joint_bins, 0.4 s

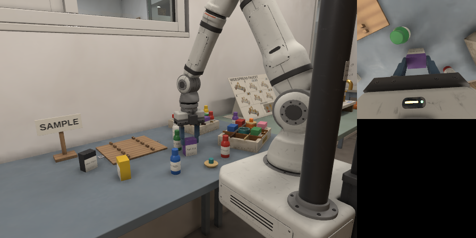R joints -19 20 132 1 27 28, 418 122 57, 0 0 -100, -18 -98 0, 49. Torso joints 521. Base. Camera -288 583 368, 83 -49 -25, -51 -86 -3

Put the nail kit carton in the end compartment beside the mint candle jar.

128 121 128 128 135 128 86 128 128 128 128
